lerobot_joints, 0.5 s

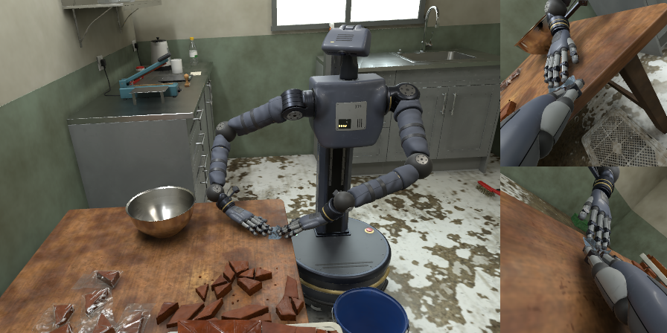R joints -41 60 12 91 -47 48 75, 330 -424 557, 23 23 -95, 56 77 32, 30, tips 55 104 74, 27 144 97, 4 153 102, -18 145 98, -39 122 85. L joints 59 -3 -94 69 -89 39 137, 399 -220 576, -2 -14 -99, 21 97 -14, 28, tips 56 -104 74, 26 -141 100, 4 -154 102, -18 -145 97, -40 -121 88. Torso joints 505. Camera 1585 -420 1433, -91 0 -42, 2 100 -5
{"right_j1.pos": -40.9, "right_j2.pos": 60.2, "right_j3.pos": 11.7, "right_j4.pos": 90.7, "right_j5.pos": -46.8, "right_j6.pos": 48.3, "right_j7.pos": 74.9, "right_grip.pos": 31, "right_thumb_x.pos": 55.2, "right_thumb_y.pos": 103.7, "right_thumb_z.pos": 74.4, "right_index_x.pos": 27.1, "right_index_y.pos": 144.0, "right_index_z.pos": 96.7, "right_middle_x.pos": 4.3, "right_middle_y.pos": 153.3, "right_middle_z.pos": 101.9, "right_ring_x.pos": -18.1, "right_ring_y.pos": 144.7, "right_ring_z.pos": 97.7, "right_little_x.pos": -39.5, "right_little_y.pos": 122.3, "right_little_z.pos": 85.4, "left_j1.pos": 58.6, "left_j2.pos": -2.5, "left_j3.pos": -94.1, "left_j4.pos": 68.8, "left_j5.pos": -89.3, "left_j6.pos": 39.1, "left_j7.pos": 136.6, "left_grip.pos": 30, "left_thumb_x.pos": 55.6, "left_thumb_y.pos": -104.1, "left_thumb_z.pos": 74.3, "left_index_x.pos": 26.3, "left_index_y.pos": -141.1, "left_index_z.pos": 100.1, "left_middle_x.pos": 4.4, "left_middle_y.pos": -154.0, "left_middle_z.pos": 101.7, "left_ring_x.pos": -17.6, "left_ring_y.pos": -144.9, "left_ring_z.pos": 97.1, "left_little_x.pos": -39.6, "left_little_y.pos": -120.9, "left_little_z.pos": 87.9, "t1.pos": 505.4}

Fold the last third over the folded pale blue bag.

{"right_j1.pos": -40.8, "right_j2.pos": 60.6, "right_j3.pos": 11.3, "right_j4.pos": 90.8, "right_j5.pos": -47.1, "right_j6.pos": 47.8, "right_j7.pos": 75.5, "right_grip.pos": 29, "right_thumb_x.pos": 55.5, "right_thumb_y.pos": 103.6, "right_thumb_z.pos": 74.4, "right_index_x.pos": 27.0, "right_index_y.pos": 143.9, "right_index_z.pos": 96.9, "right_middle_x.pos": 5.3, "right_middle_y.pos": 149.3, "right_middle_z.pos": 106.9, "right_ring_x.pos": -18.0, "right_ring_y.pos": 145.0, "right_ring_z.pos": 97.2, "right_little_x.pos": -39.5, "right_little_y.pos": 122.4, "right_little_z.pos": 85.3, "left_j1.pos": 48.3, "left_j2.pos": 0.5, "left_j3.pos": -87.0, "left_j4.pos": 66.9, "left_j5.pos": -81.6, "left_j6.pos": 33.0, "left_j7.pos": 119.5, "left_grip.pos": 29, "left_thumb_x.pos": 54.9, "left_thumb_y.pos": -104.3, "left_thumb_z.pos": 74.3, "left_index_x.pos": 26.9, "left_index_y.pos": -142.6, "left_index_z.pos": 97.0, "left_middle_x.pos": 4.3, "left_middle_y.pos": -155.0, "left_middle_z.pos": 100.3, "left_ring_x.pos": -17.7, "left_ring_y.pos": -144.9, "left_ring_z.pos": 97.1, "left_little_x.pos": -40.1, "left_little_y.pos": -122.7, "left_little_z.pos": 85.2, "t1.pos": 505.3}
